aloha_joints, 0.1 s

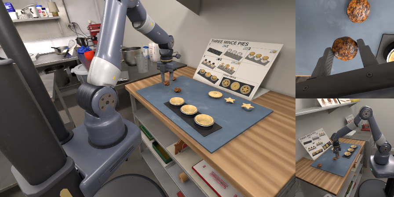R joints 3 36 86 0 59 4, 519 -27 89, -1 0 -100, -13 -99 0, 48. Torso joints 517. Base. Camera -183 -424 437, 68 54 -49, 58 -81 -9
[0.061, 0.628, 1.495, 0.000, 1.023, 0.065, 0.43, 0.517, 0.000, 0.000, 0.000]

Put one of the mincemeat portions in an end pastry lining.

[0.153, 0.564, 1.601, -0.003, 0.983, -0.025, 0.42, 0.517, 0.000, 0.000, 0.000]
